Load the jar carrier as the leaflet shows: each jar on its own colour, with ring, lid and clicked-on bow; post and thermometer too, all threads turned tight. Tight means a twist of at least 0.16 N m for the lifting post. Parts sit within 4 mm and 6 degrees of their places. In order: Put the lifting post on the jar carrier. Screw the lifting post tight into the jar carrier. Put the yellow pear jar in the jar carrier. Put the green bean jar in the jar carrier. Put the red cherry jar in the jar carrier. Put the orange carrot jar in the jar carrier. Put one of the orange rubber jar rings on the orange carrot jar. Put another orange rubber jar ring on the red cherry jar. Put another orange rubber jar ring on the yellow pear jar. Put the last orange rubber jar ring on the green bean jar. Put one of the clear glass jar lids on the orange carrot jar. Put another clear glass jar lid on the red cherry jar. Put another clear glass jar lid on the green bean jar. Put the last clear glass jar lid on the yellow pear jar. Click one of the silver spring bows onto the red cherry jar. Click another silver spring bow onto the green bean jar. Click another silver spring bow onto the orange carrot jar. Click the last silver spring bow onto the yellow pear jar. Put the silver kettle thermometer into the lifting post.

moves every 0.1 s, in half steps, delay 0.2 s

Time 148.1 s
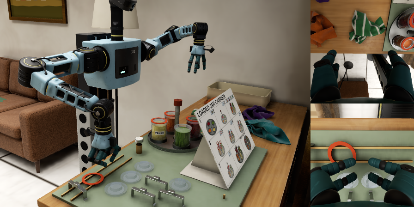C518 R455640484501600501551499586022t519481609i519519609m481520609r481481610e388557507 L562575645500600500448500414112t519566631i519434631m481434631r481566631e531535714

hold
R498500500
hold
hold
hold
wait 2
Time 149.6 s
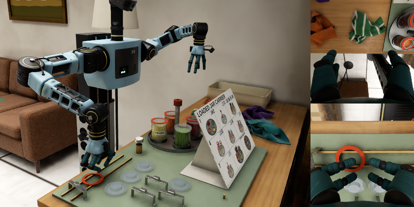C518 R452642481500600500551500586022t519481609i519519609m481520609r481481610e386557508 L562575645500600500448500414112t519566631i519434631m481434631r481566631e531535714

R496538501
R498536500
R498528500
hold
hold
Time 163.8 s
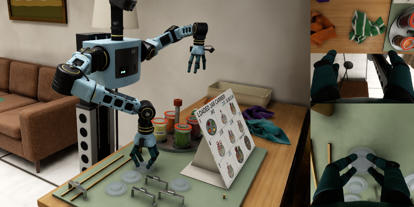C518 R494644501500600500595500470018t519482630i519516630m481520631r481479631e423560495 L562575645500600500448500414112t519566631i519434631m481434631r481566631e531535714

hold
hold
R501488506
R503474514
R510452533t499506498i500486494m500479491r500522491e506484499
R516434552t499503499i500490496m500483493r500518493e512474498
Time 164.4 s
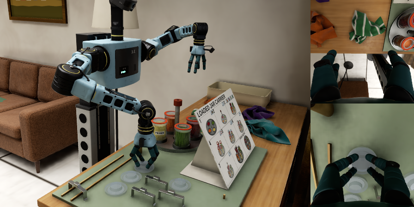C518 R494644501500600500595500470014t519485629i519515629m481519630r481479631e424560495 L562575645500600500448500414112t519566631i519434631m481434631r481566631e531535714

R523416571t499504499i500489496m500482493r500519493e522472498
R528404584t499507497i500486494m500479491r500523490
R531398592t499509497i500484493m500477490r500526489
R532398596t499510496i500483492m500476489r500527488
R530398598
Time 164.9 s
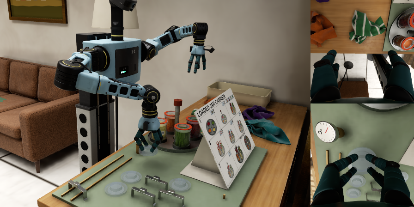C518 R498629513501600500595499470015t519484629i519515629m481519630r481479631e425556495 L562575645500600500448500414112t519566631i519434631m481434631r481566631e531535714

R531398600r500526488
R533400602502502502500
R533402604e581458518
R536404605e584452523
R536406607e587448531
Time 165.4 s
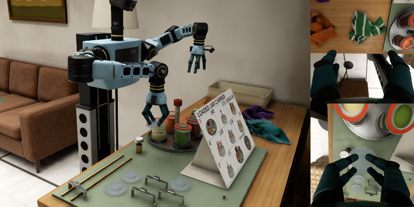C518 R505609532500600500595500470014t519484629i519514629m481519630r481479630e436550496 L562575645500600500448500414112t519566631i519434631m481434631r481566631e531535714

R536408609
R537414611
R537420615
R538430619
R539446625502502498500e591460575
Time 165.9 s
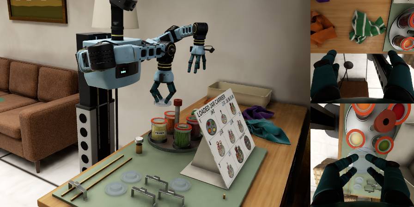C518 R513591554500600500595500469014t519484629i519514629m481519630r481479630e454540502 L562575645500600500448500414112t519566631i519434631m481434631r481566631e531535714

R540468629t500509497m500475488e591468583
R539502621e584484582
R534540610e577508575
R528580586e561526558
R520608563
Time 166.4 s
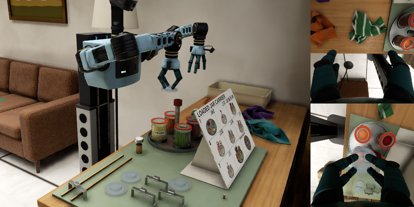C518 R521584578500600500595500469014t519484629i519514629m481519630r481479630e472533517 L562575646500600500448500414112t519566631i519434631m481434631r481566631e531535714

R512620541
R504620524
R500600510
R497576505
R496544501
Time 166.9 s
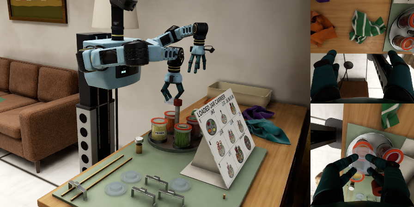C518 R525605590500600500595500468014t519484629i519514629m481519630r481479630e482540526 L562575646500600500448500414112t519566631i519434631m481434631r481566631e531535714

hold
hold
R498502498
Rt499508497i501484493m501475488r501527487
hold
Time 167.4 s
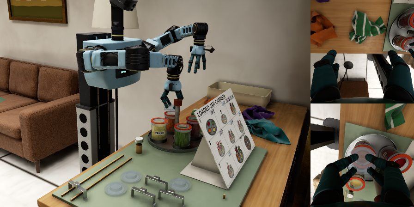C518 R525612590500600501595500468014t519484629i519514629m481519630r481479630e484545526 L562575646500600500448500414112t519566631i519434631m481434631r481566631e531535714

R498498498
hold
hold
hold
hold
R495498497
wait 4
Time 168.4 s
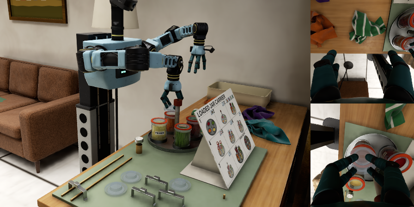C518 R525612590500600501595500469014t519484629i519514629m481519630r481479630e483545526 L562575646500600500448500414112t519566631i519434631m481434631r481566631e531535714

R500510502498502500500t499508498i501484493m501475488r501527487
R502522502i501484493m501475488r501527487
R502530502i501484494m501475488r501527487
R500528502t499506498i501488496m501481492r501521492e505508507
R498518500t500502499i500496499m500493498r500507498
R496508499500500500500t500499500i500501500m500501500r500499500
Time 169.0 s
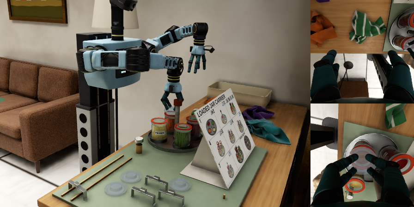C518 R526615590500600500595500468014t519484629i519515629m481519630r481479630e484546527 L562575646500600500448500414112t519566631i519434631m481434631r481566631e531535714

Rt500497500i500503500m500503500r500497500
Rt500496500i500504500m500504500r500496500
R498500500
hold
Rt500498500i500503500r500501500
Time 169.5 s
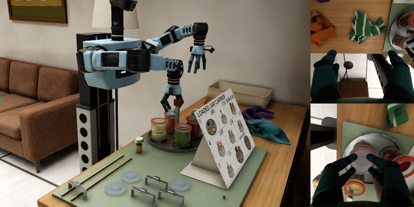C518 R526618590500600500595500468020t519481629i519518630m481523630r481476631e484547527 L562575646500600500448500414112t519566631i519434631m481434631r481566631e531535714

Rt500497501i500504501m500501500r500501500
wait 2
R498478498
R498452498t500497500i500504500m500502500r500498500
R495416495500498500500t500496500i500505500m500503500
R492390487500494500500r500497500
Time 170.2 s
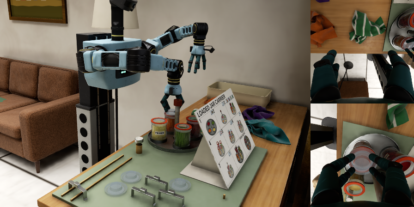C518 R526617590500600500595500468030t519476630i519523631m481525631r481475631e484547527 L562575646500600500448500414112t519566631i519434631m481434631r481566631e531535714

R483372473500488500500e472444479
R476368456500480500500e459444467
R465378429500468500500e444452449
R456398406500456500500
R452430383500446498500
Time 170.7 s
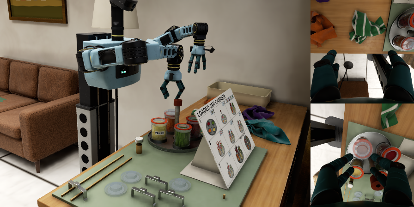C518 R524597587501600500596500473039t519472630i519527631m481528631r481472631e480538524 L562575646500600500448500414112t519566631i519434631m481434631r481566631e531535714

R449460369498438498500
R454490360498434498500
R459510355498432498500
R465530354498430498500e397538440
R471542355498432498500
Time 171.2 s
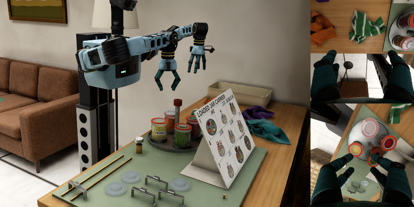C518 R516583565503600501600497509039t519472630i519528631m481528631r481472631e463536508 L562575645500600499448499414112t519566631i519434631m481434631r481566631e531535714

R478554358496432499500
R484560361496434499500
R493568363495434497500
R499572364495436497500
R504576365495436497500
